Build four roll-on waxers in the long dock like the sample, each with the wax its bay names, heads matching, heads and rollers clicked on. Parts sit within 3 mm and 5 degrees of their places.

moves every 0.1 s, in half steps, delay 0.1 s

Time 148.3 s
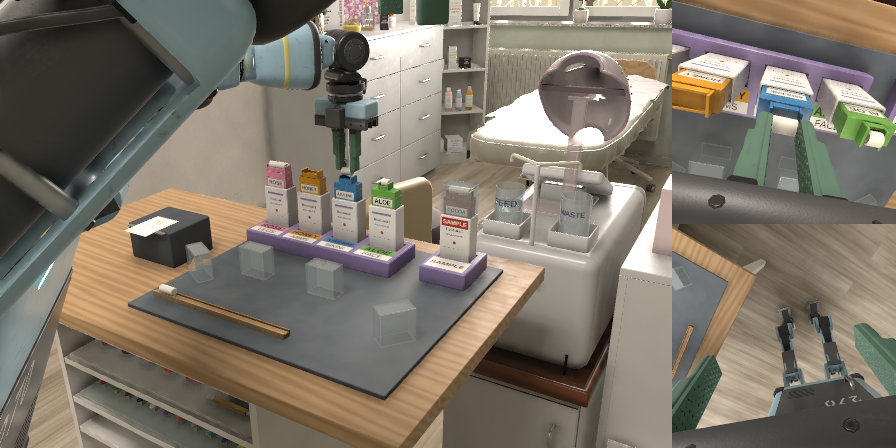C521 R510509382500600500517500401110e489490317 L498589544499600500583501444021e436534498

L500514500
L500516500
L500516500
L500524500
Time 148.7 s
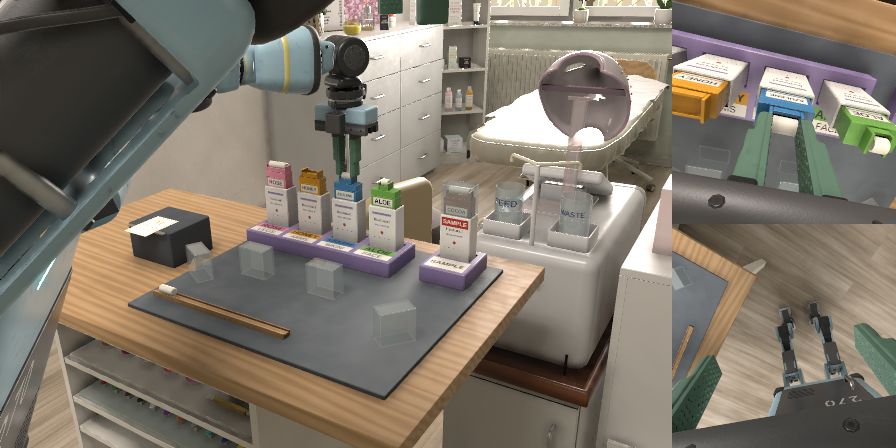C521 R510509382500600500517500401110e489490317 L498591544500600500583500444021e436535498

L500530502
L498532502
L498532504
hold
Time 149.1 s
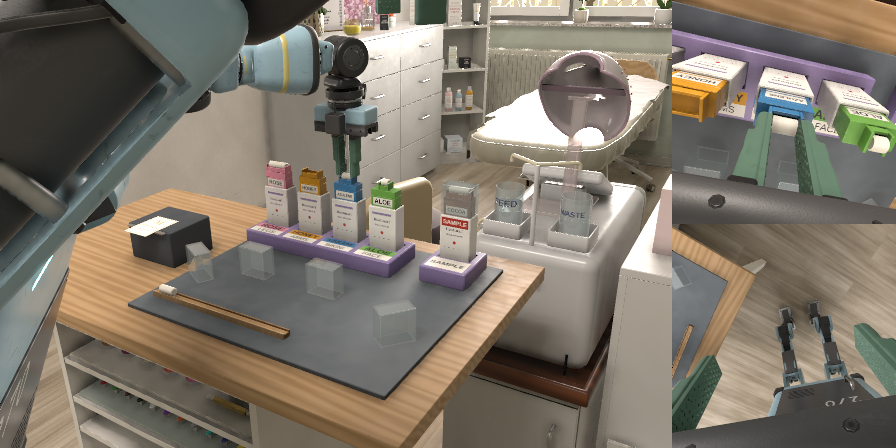C521 R510509381500600500517500401110e489490317 L498591544500600501583500444021e436535499

hold
L498512502
L498496502
L500492502
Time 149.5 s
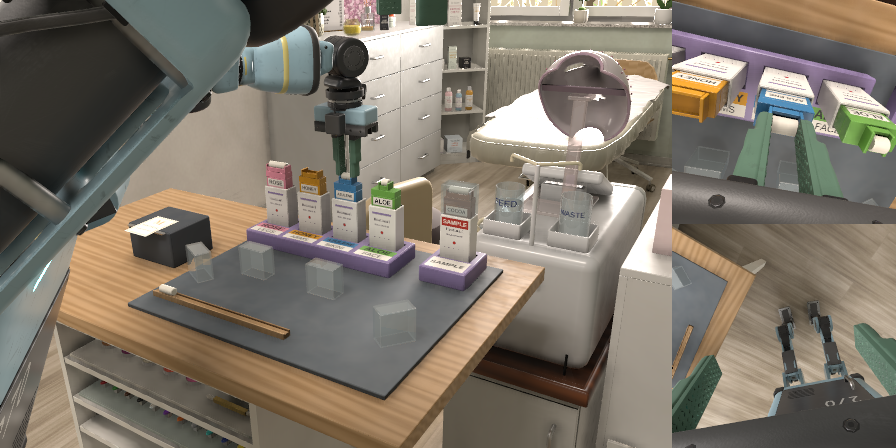C521 R510510382499600500517500401110e489490317 L498591544500600500583500444021e436535499

hold
hold
L498498500
hold
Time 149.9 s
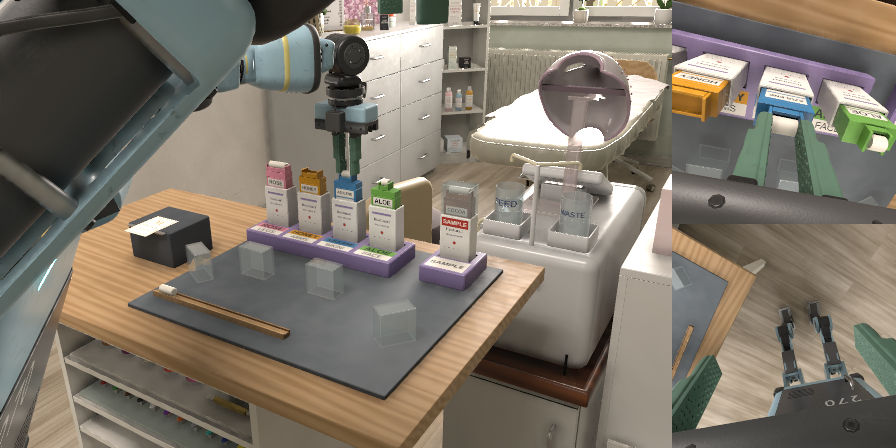C521 R510509382500600500517500401110e489490317 L498590544500600500583500444021e436535498

hold
hold
hold
L500502500
L500506500
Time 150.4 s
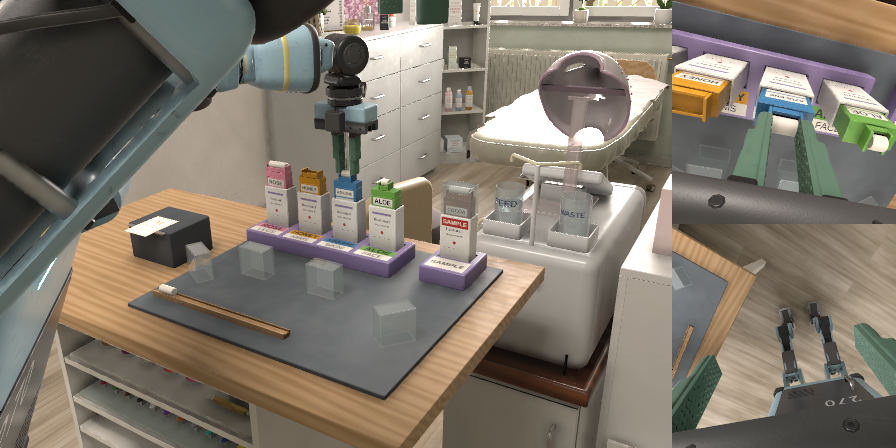C521 R510509382500600500517500401110e489490317 L498590544500600500583500444021e436535499

hold
L500502500502500500510
L500500500502500500509
hold
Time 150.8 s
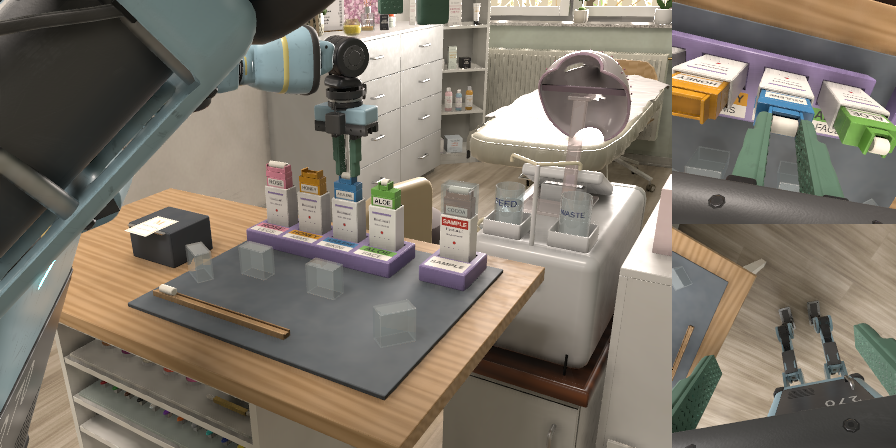C521 R510509382500600500517500401110e489490317 L498591544500600501583500444030e436535499

hold
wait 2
L498490500
L496480498
L487484493
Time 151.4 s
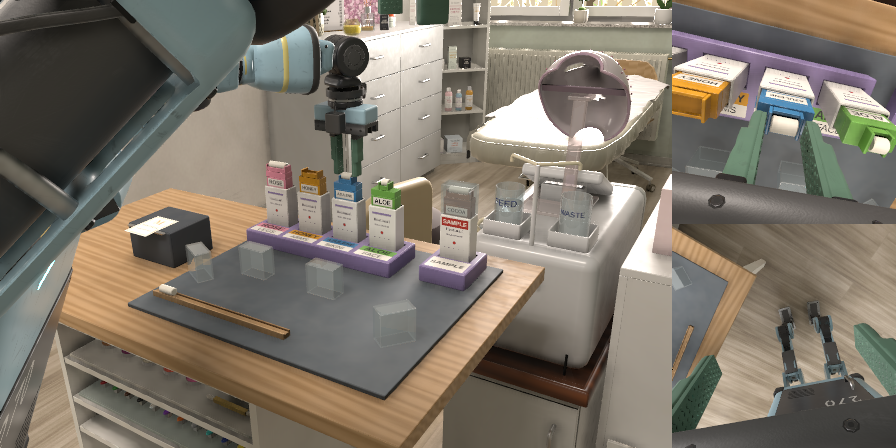C521 R510509382500600500517500401110e489490317 L498589544500600501583501444030e435534499

L475494486500500500516
L447498475
L424500461
L411500454498500500500
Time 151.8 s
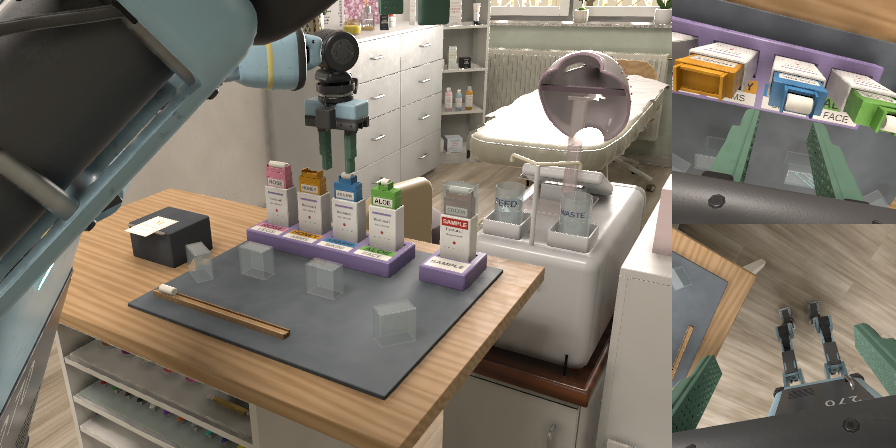C521 R510509382499600500517500401110e489490317 L492588541500600501583501444046e425534502

L407500450
L407502448
L405502448e403558493
L403500451e408554484
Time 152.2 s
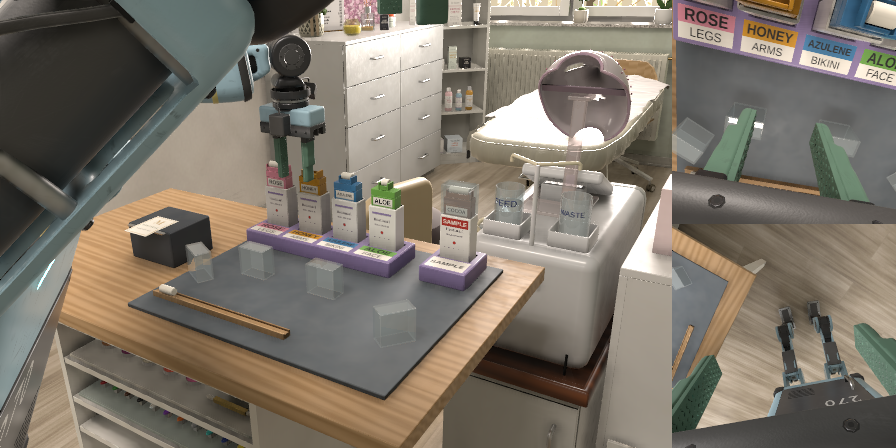C521 R510509382499600500517500401110e489490317 L470588528500600500583500444046e395548503

L403502451
L407516452
L413532454e414538464
L418552457e418528459
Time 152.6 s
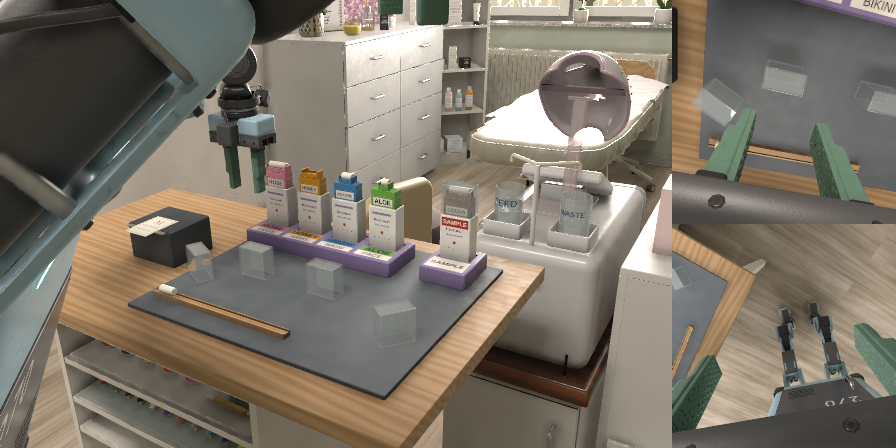C521 R510509382500600500517500401110e489490317 L450591517500600500583500444046e376559496

L424566461e419530453
L430574464
L433574466
L432576464
